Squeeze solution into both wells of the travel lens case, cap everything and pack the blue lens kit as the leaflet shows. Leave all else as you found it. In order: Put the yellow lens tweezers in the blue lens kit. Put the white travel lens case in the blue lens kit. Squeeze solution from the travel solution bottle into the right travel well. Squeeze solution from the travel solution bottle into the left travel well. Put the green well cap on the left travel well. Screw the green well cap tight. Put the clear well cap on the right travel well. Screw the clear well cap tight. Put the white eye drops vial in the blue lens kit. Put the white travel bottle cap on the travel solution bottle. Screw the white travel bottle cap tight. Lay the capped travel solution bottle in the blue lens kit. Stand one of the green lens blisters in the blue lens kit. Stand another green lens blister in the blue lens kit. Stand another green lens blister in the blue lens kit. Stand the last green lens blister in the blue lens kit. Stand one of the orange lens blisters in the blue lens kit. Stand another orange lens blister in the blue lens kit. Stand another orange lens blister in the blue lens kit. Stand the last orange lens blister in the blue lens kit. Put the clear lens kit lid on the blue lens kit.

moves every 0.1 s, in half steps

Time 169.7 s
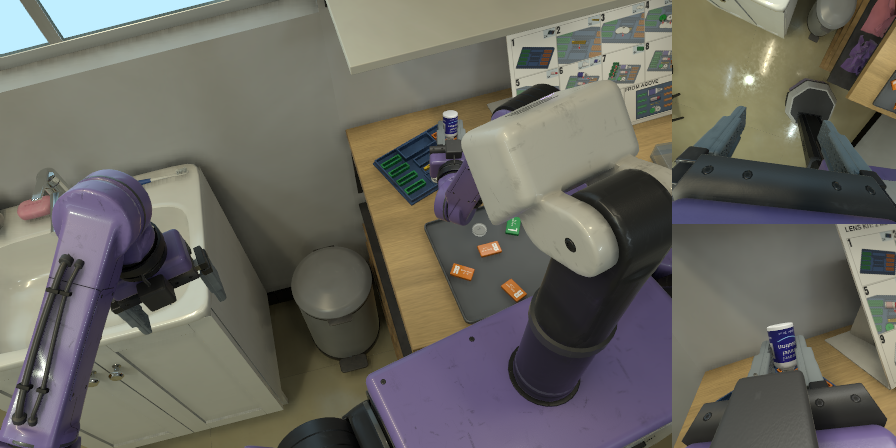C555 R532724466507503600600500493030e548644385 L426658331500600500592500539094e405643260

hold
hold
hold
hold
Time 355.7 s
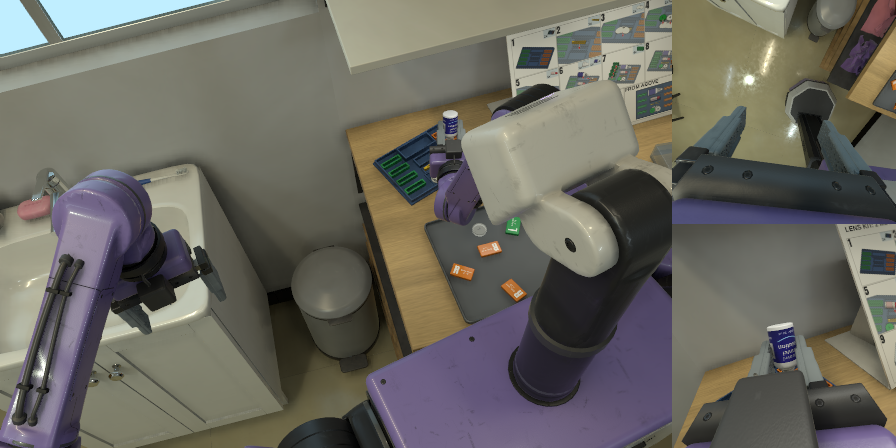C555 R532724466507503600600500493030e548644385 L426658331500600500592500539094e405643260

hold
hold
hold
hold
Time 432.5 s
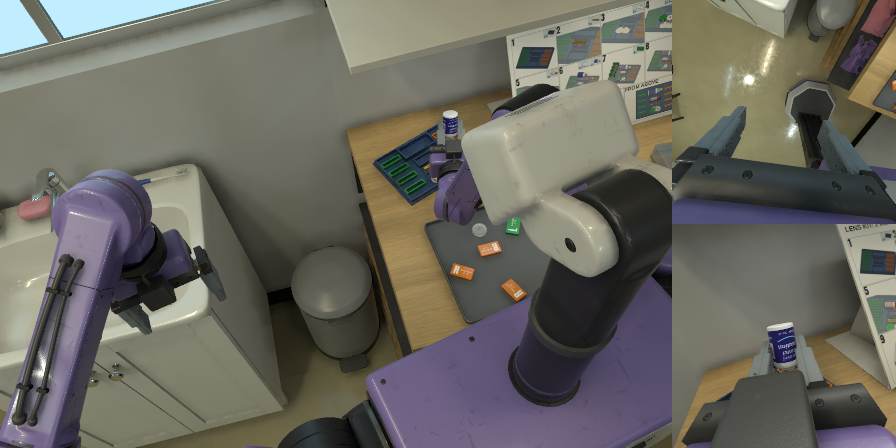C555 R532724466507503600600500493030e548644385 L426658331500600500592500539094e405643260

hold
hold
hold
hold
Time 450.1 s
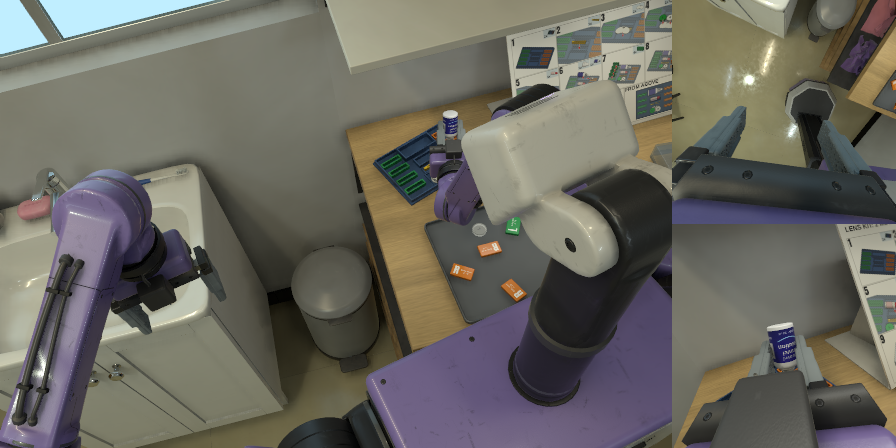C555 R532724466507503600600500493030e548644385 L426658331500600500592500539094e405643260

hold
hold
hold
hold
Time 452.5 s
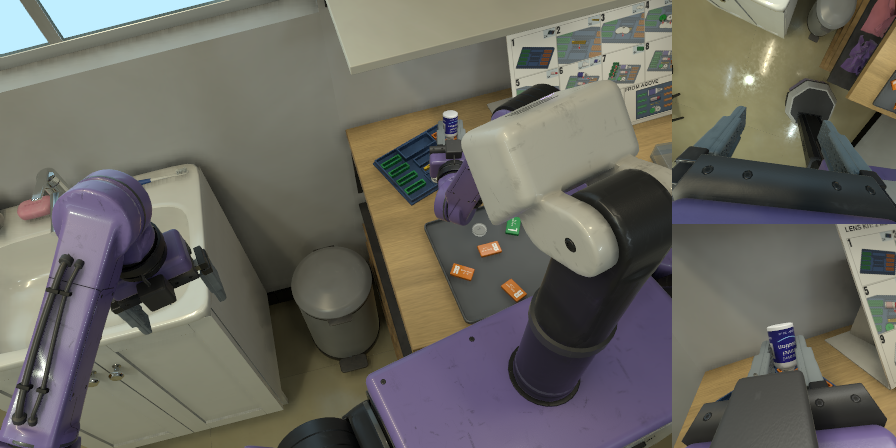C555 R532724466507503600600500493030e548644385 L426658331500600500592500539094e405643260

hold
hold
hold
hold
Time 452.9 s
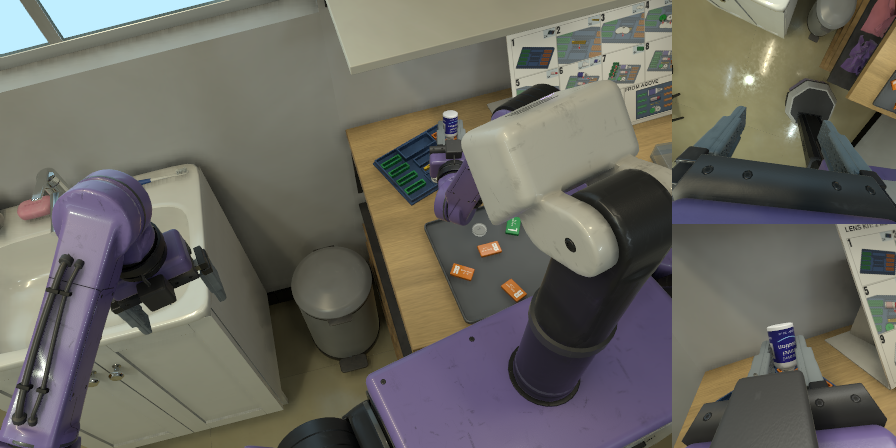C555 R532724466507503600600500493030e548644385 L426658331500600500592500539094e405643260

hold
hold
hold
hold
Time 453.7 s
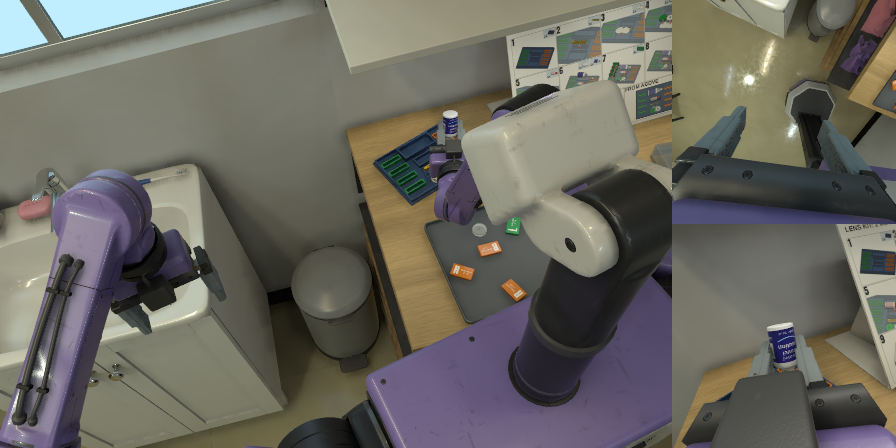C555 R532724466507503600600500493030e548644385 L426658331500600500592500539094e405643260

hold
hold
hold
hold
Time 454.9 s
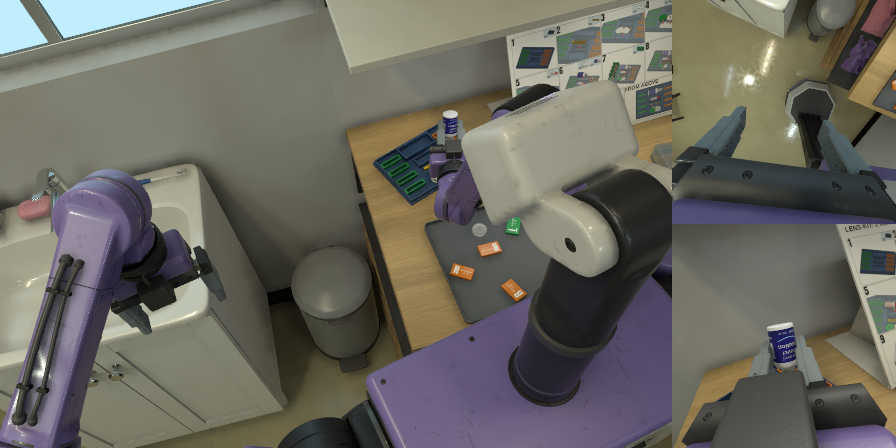C555 R532724466507503600600500493030e548644385 L426658331500600500592500539094e405643260

hold
hold
hold
hold
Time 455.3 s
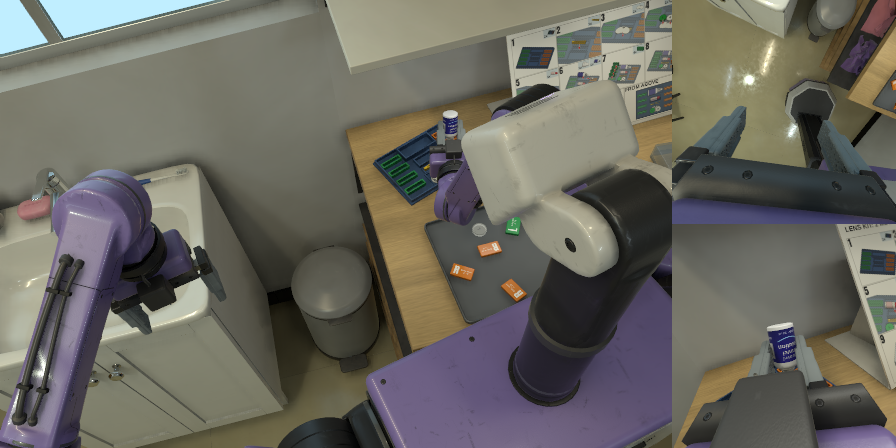C555 R532724466507503600600500493030e548644385 L426658331500600500592500539094e405643260

hold
hold
hold
hold
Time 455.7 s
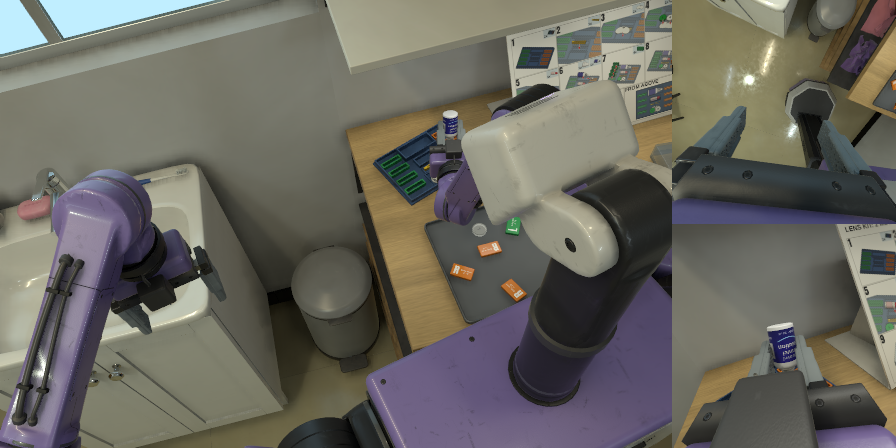C555 R532724466507503600600500493030e548644385 L426658331500600500592500539094e405643260

hold
hold
hold
hold
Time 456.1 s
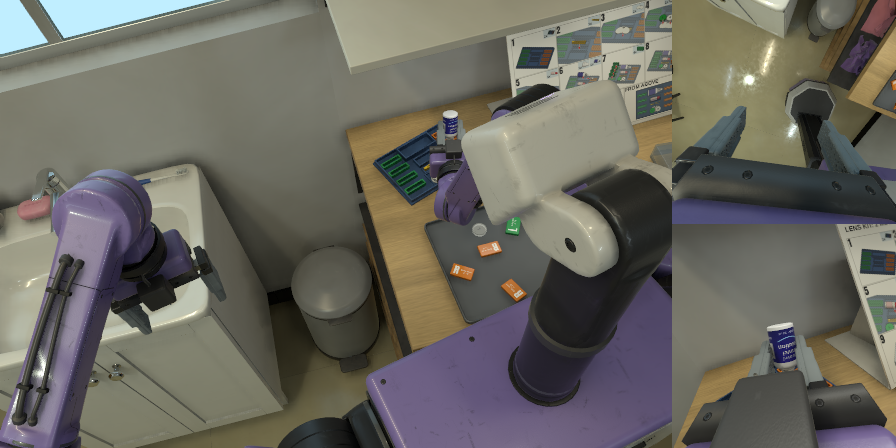C555 R532724466507503600600500493030e548644385 L426658331500600500592500539094e405643260

hold
hold
hold
hold
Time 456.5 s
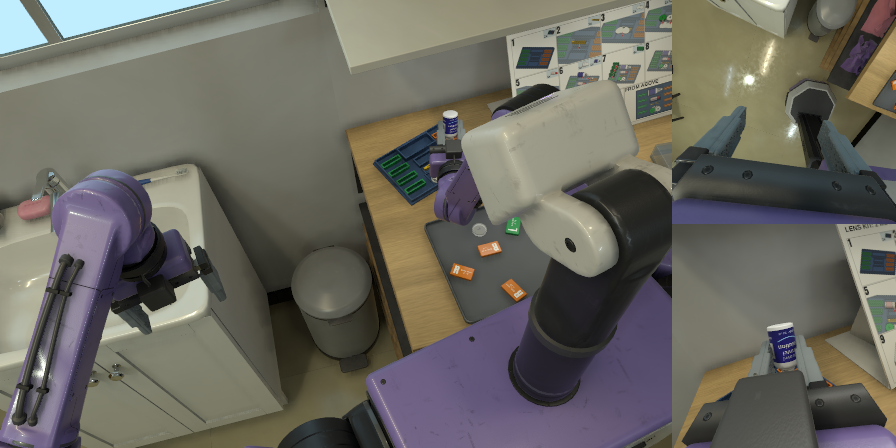C555 R532724466507503600600500493030e548644385 L426658331500600500592500539094e405643260

hold
hold
hold
hold
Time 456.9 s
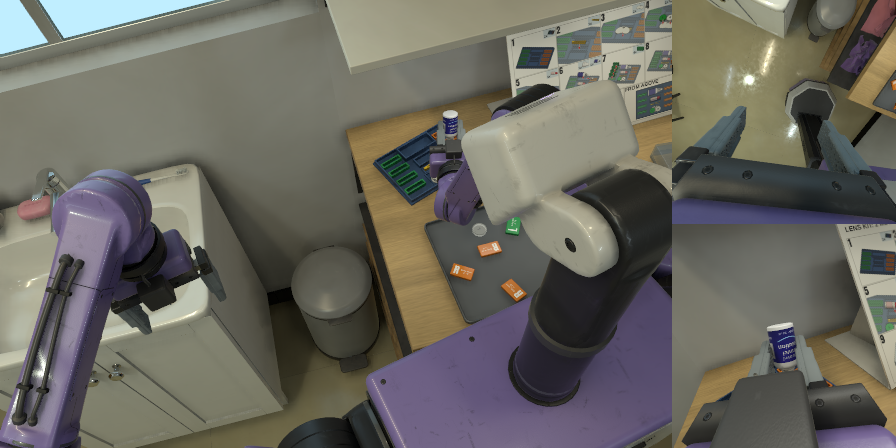C555 R532724466507503600600500493030e548644385 L426658331500600500592500539094e405643260

hold
hold
hold
hold
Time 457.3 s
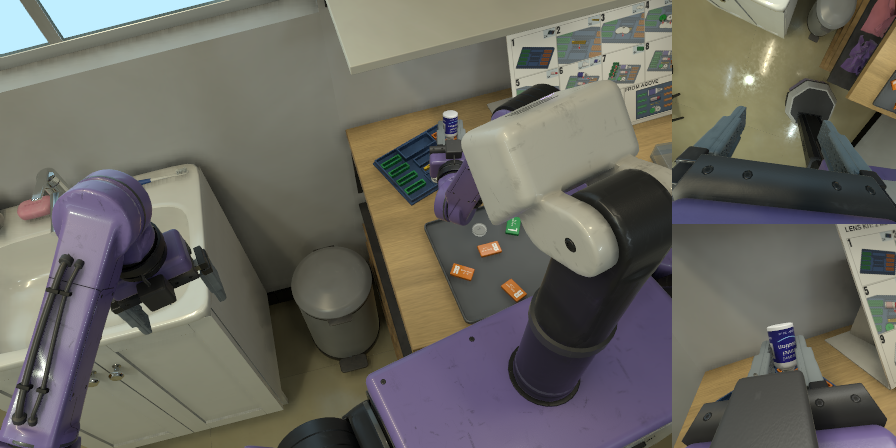C555 R532724466507503600600500493030e548644385 L426658331500600500592500539094e405643260

hold
hold
hold
hold
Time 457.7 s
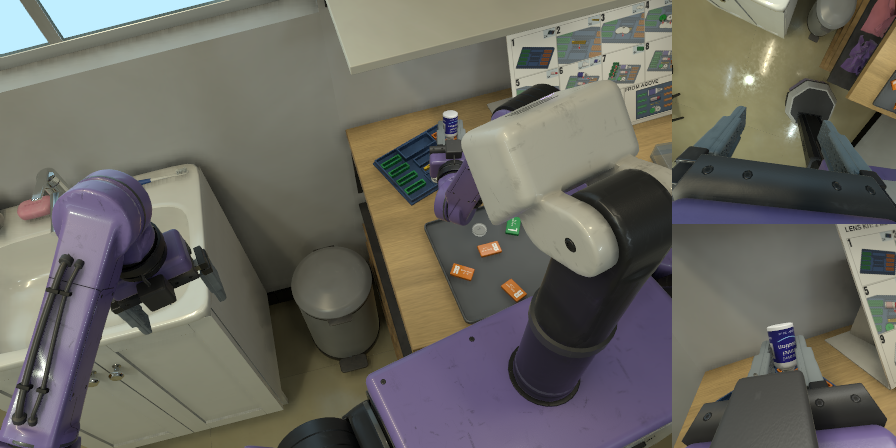C555 R532724466507503600600500493030e548644385 L426658331500600500592500539094e405643260

hold
hold
hold
hold
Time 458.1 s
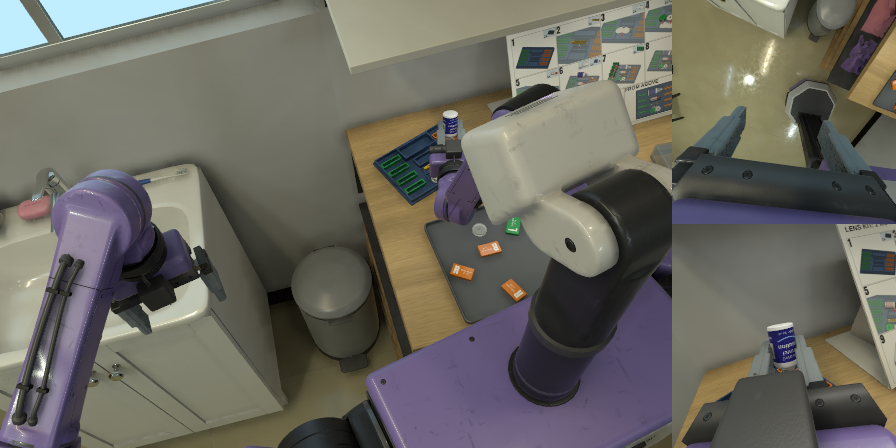C555 R532724466507503600600500493030e548644385 L426658331500600500592500539094e405643260

hold
hold
hold
hold
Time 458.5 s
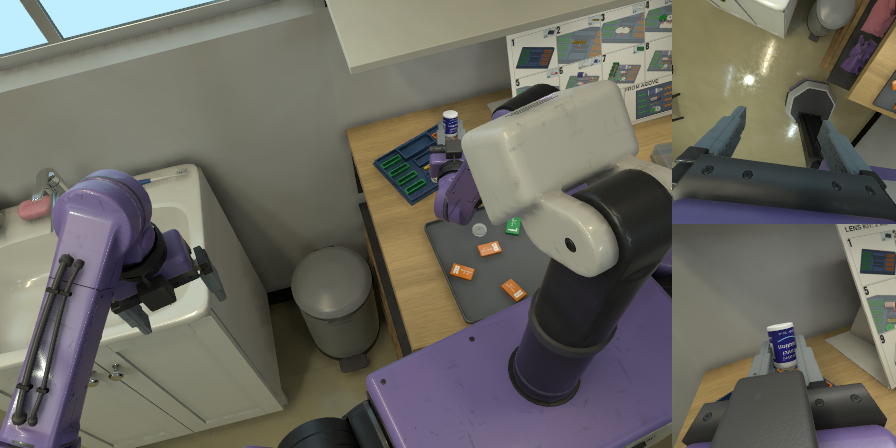C555 R532724466507503600600500493030e548644385 L426658331500600500592500539094e405643260

hold
hold
hold
hold
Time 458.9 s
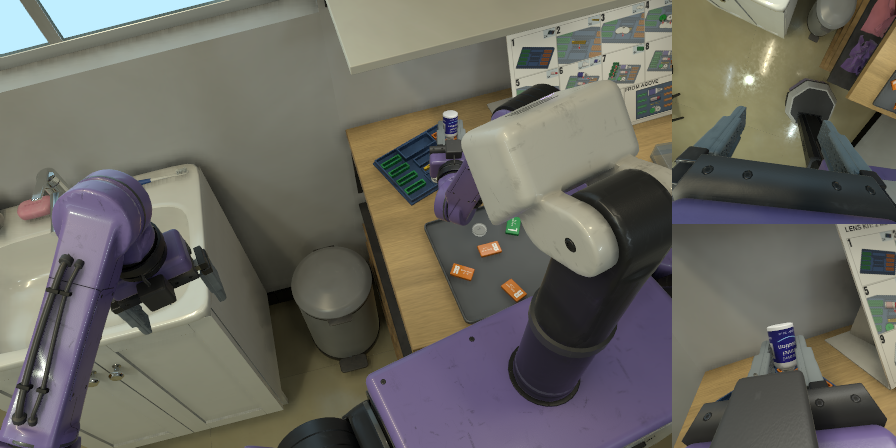C555 R532724466507503600600500493030e548644385 L426658331500600500592500539094e405643260

hold
hold
hold
hold
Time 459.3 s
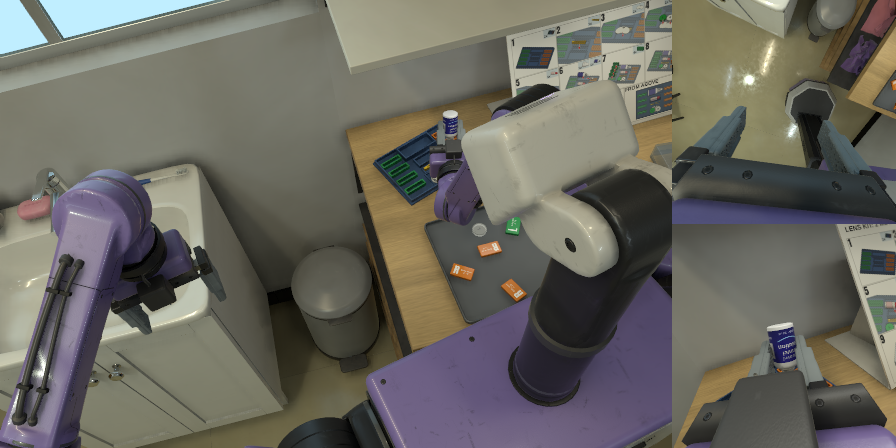C555 R532724466507503600600500493030e548644385 L426658331500600500592500539094e405643260

hold
hold
hold
hold
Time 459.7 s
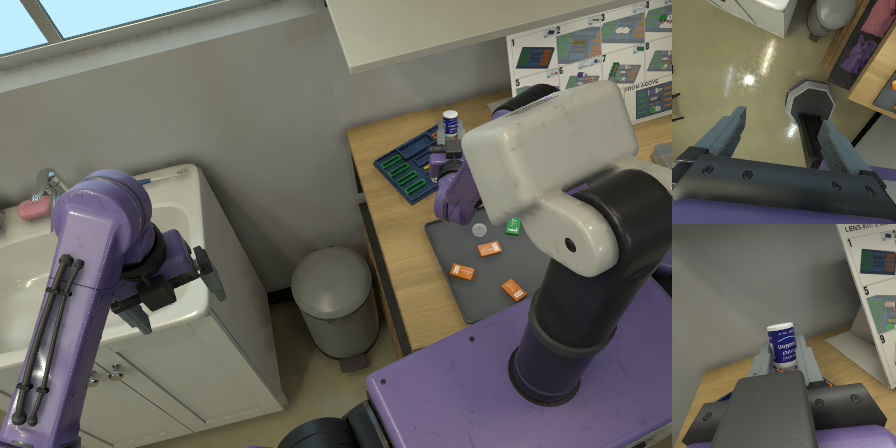C555 R532724466507503600600500493030e548644385 L426658331500600500592500539094e405643260

hold
hold
hold
hold
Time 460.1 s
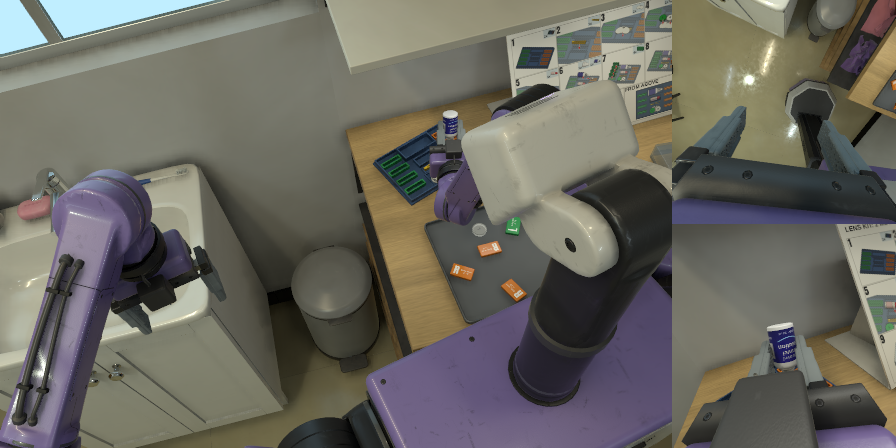C555 R532724466507503600600500493030e548644385 L426658331500600500592500539094e405643260

hold
hold
hold
hold
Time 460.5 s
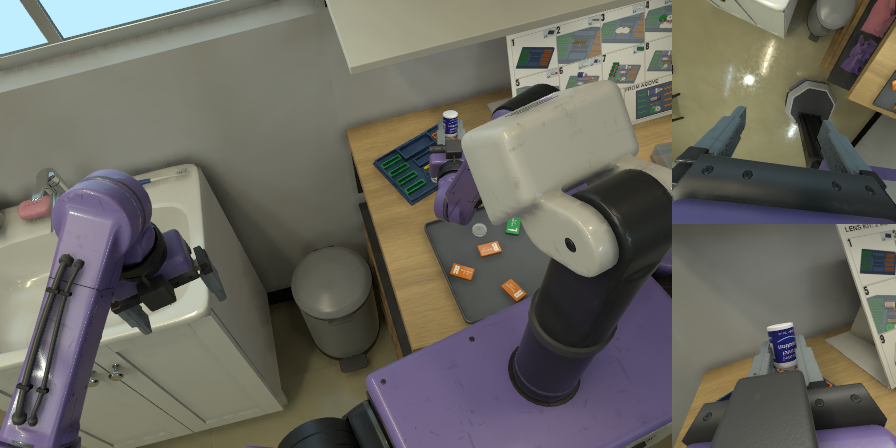C555 R532724466507503600600500493030e548644385 L426658331500600500592500539094e405643260

hold
hold
hold
hold
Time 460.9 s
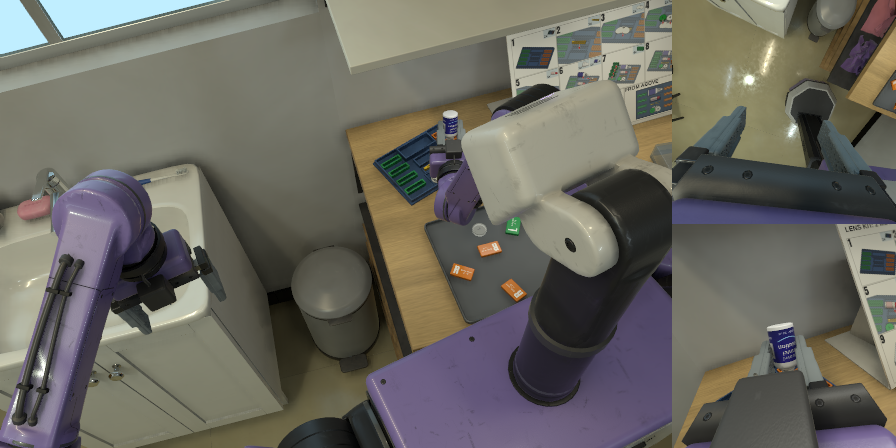C555 R532724466507503600600500493030e548644385 L426658331500600500592500539094e405643260

hold
hold
hold
hold
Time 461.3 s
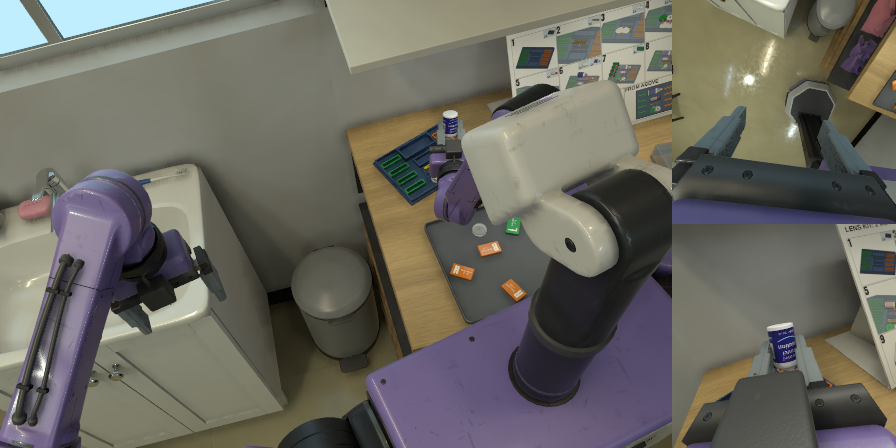C555 R532724466507503600600500493030e548644385 L426658331500600500592500539094e405643260

hold
hold
hold
hold
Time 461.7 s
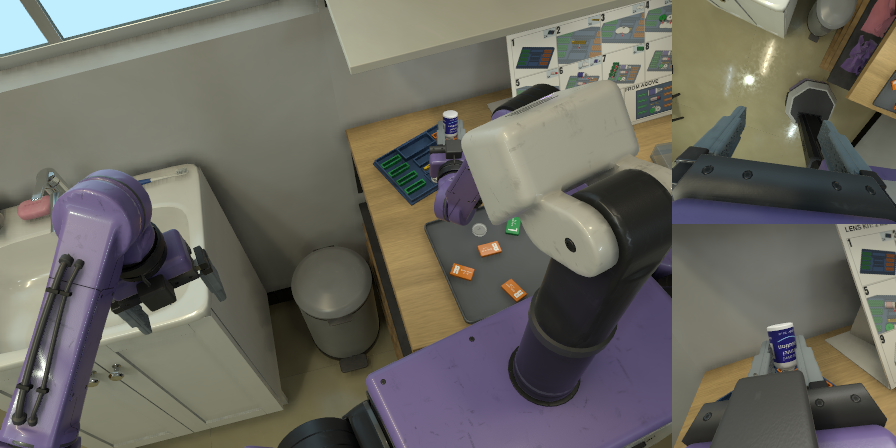C555 R532724466507503600600500493030e548644385 L426658331500600500592500539094e405643260

hold
hold
hold
hold
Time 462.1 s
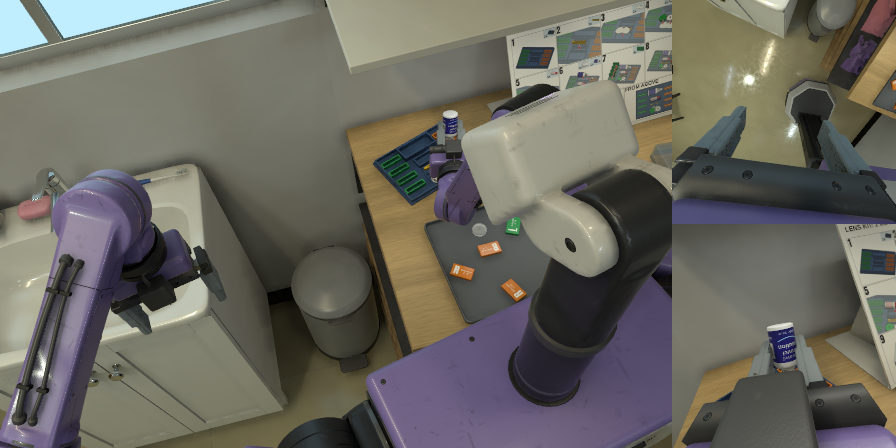C555 R532724466507503600600500493030e548644385 L426658331500600500592500539094e405643260

hold
hold
hold
hold
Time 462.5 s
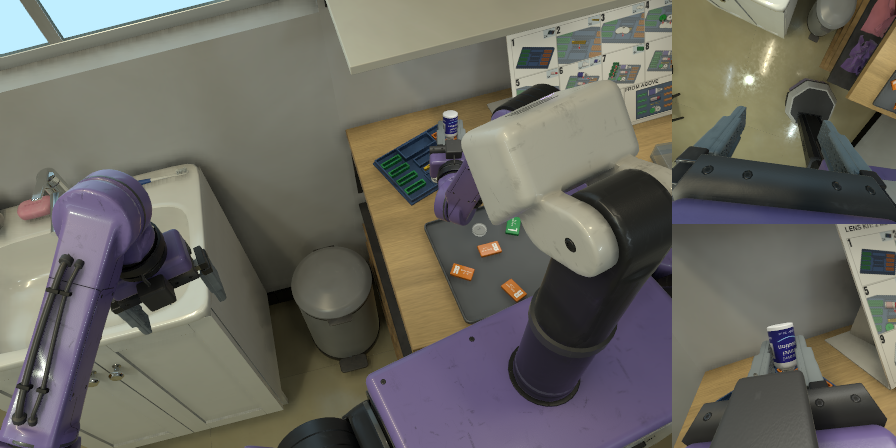C555 R532724466507503600600500493030e548644385 L426658331500600500592500539094e405643260

hold
hold
hold
hold
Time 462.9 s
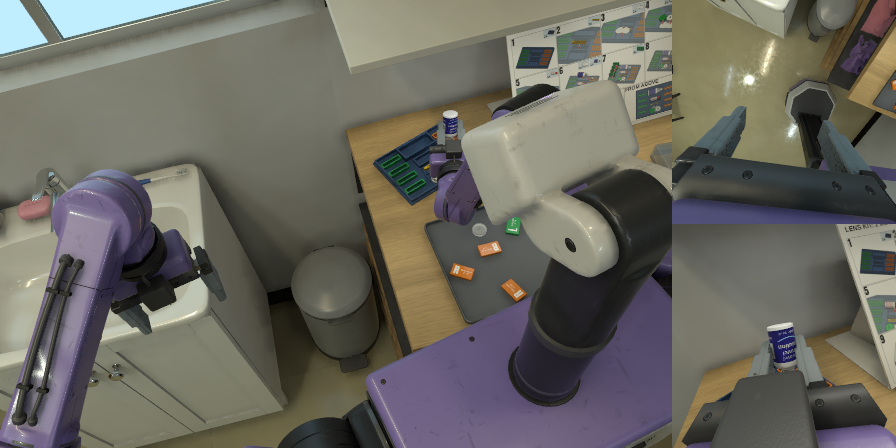C555 R532724466507503600600500493030e548644385 L426658331500600500592500539094e405643260

hold
hold
hold
hold
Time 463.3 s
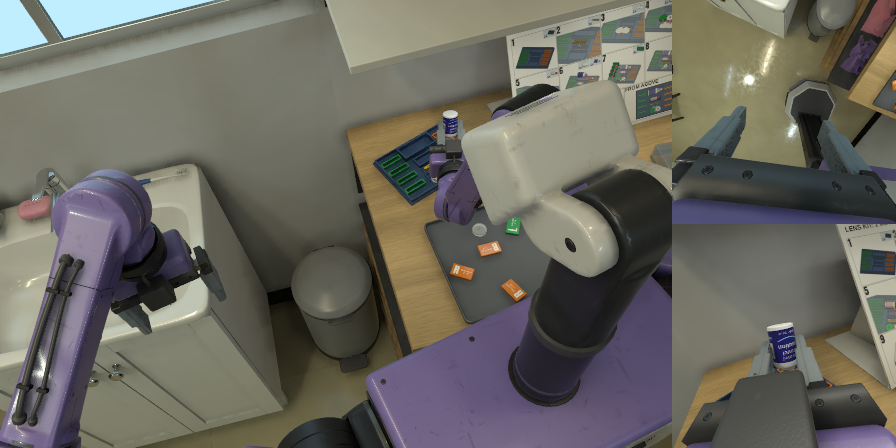C555 R532724466507503600600500493030e548644385 L426658331500600500592500539094e405643260

hold
hold
hold
hold
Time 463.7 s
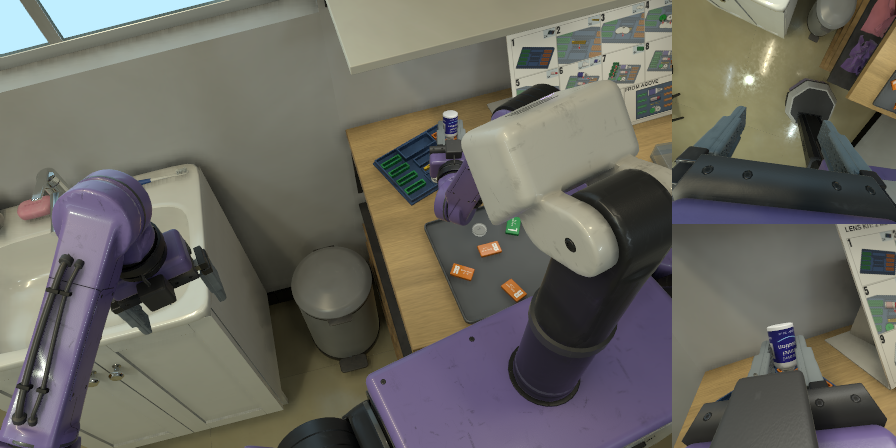C555 R532724466507503600600500493030e548644385 L426658331500600500592500539094e405643260

hold
hold
hold
hold
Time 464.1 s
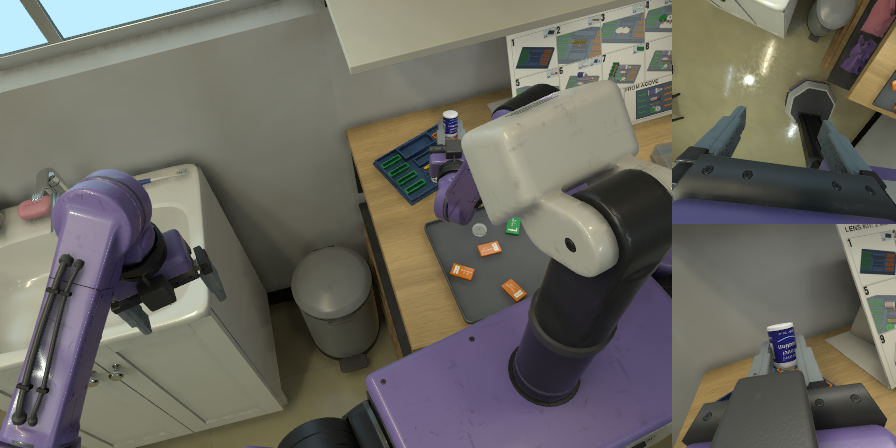C555 R532724466507503600600500493030e548644385 L426658331500600500592500539094e405643260

hold
hold
hold
hold
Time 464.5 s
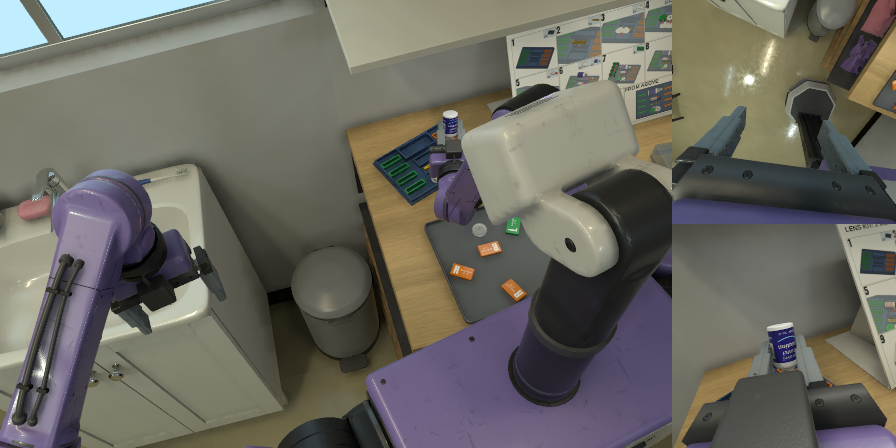C555 R532724466507503600600500493030e548644385 L426658331500600500592500539094e405643260

hold
hold
hold
hold
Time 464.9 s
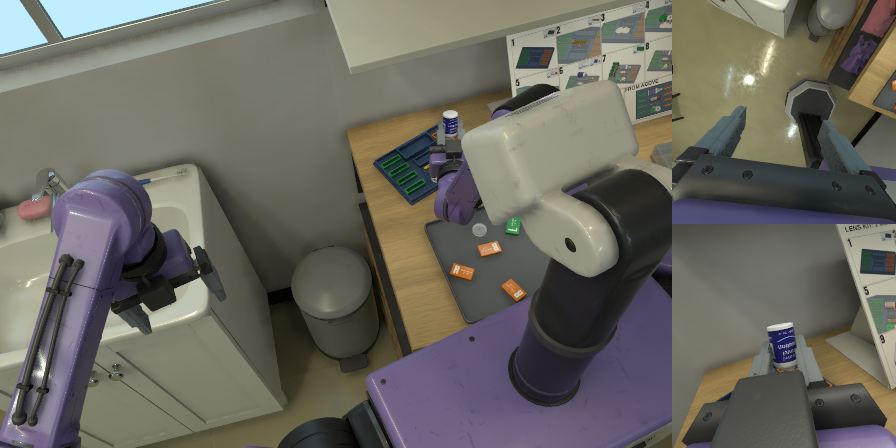C555 R532724466507503600600500493030e548644385 L426658331500600500592500539094e405643260

hold
hold
hold
hold
